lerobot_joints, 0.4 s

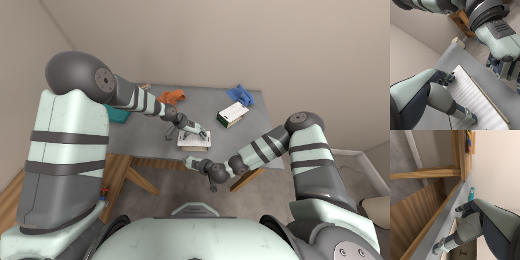R joints 91 25 43 133 -15 55 -135, 365 12 21, 58 1 -81, 11 99 8, 58, tips 13 -10 103, 13 85 105, 5 37 62, -8 34 55. L joints 127 -3 10 100 -33 -17 -69, 455 4 86, 1 -2 -100, -1 100 -2, 81, tips 13 10 103, 18 -89 104, 3 -89 105, -11 -90 102. Torso joints 770. Base. Head 0 55. Camera 125 1 632, 57 0 -82, 0 -100 0
{"right_j1.pos": 90.8, "right_j2.pos": 24.5, "right_j3.pos": 42.7, "right_j4.pos": 132.6, "right_j5.pos": -15.1, "right_j6.pos": 54.8, "right_j7.pos": -135.5, "right_grip.pos": 73, "right_thumb_x.pos": 13.1, "right_thumb_y.pos": -10.1, "right_thumb_z.pos": 103.3, "right_index_x.pos": 13.0, "right_index_y.pos": 85.1, "right_index_z.pos": 105.1, "right_middle_x.pos": 5.0, "right_middle_y.pos": 36.7, "right_middle_z.pos": 62.2, "right_ring_x.pos": -8.4, "right_ring_y.pos": 33.9, "right_ring_z.pos": 55.3, "left_j1.pos": 126.7, "left_j2.pos": -2.9, "left_j3.pos": 10.4, "left_j4.pos": 100.3, "left_j5.pos": -32.6, "left_j6.pos": -16.7, "left_j7.pos": -69.2, "left_grip.pos": 100, "left_thumb_x.pos": 12.9, "left_thumb_y.pos": 10.4, "left_thumb_z.pos": 103.2, "left_index_x.pos": 18.0, "left_index_y.pos": -89.2, "left_index_z.pos": 104.2, "left_middle_x.pos": 3.3, "left_middle_y.pos": -89.4, "left_middle_z.pos": 105.3, "left_ring_x.pos": -10.7, "left_ring_y.pos": -90.4, "left_ring_z.pos": 102.0, "t1.pos": 769.6, "forward.pos": 0.0, "left.pos": 0.0, "turn_left.pos": 0.0, "pan.pos": 0.0, "tilt.pos": 55.1}

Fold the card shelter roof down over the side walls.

{"right_j1.pos": 98.4, "right_j2.pos": 23.8, "right_j3.pos": 45.2, "right_j4.pos": 134.9, "right_j5.pos": 1.9, "right_j6.pos": 45.7, "right_j7.pos": -111.1, "right_grip.pos": 73, "right_thumb_x.pos": 13.7, "right_thumb_y.pos": -10.2, "right_thumb_z.pos": 103.5, "right_index_x.pos": 13.0, "right_index_y.pos": 88.9, "right_index_z.pos": 103.6, "right_middle_x.pos": 5.0, "right_middle_y.pos": 36.7, "right_middle_z.pos": 62.1, "right_ring_x.pos": -8.4, "right_ring_y.pos": 33.9, "right_ring_z.pos": 55.3, "left_j1.pos": 132.5, "left_j2.pos": -1.3, "left_j3.pos": 9.8, "left_j4.pos": 103.7, "left_j5.pos": -32.8, "left_j6.pos": -18.6, "left_j7.pos": -68.5, "left_grip.pos": 100, "left_thumb_x.pos": 12.7, "left_thumb_y.pos": 10.1, "left_thumb_z.pos": 103.6, "left_index_x.pos": 18.0, "left_index_y.pos": -89.3, "left_index_z.pos": 104.5, "left_middle_x.pos": 3.9, "left_middle_y.pos": -90.4, "left_middle_z.pos": 106.4, "left_ring_x.pos": -10.6, "left_ring_y.pos": -90.6, "left_ring_z.pos": 102.1, "t1.pos": 769.4, "forward.pos": -0.1, "left.pos": -0.2, "turn_left.pos": 0.0, "pan.pos": 0.0, "tilt.pos": 55.0}
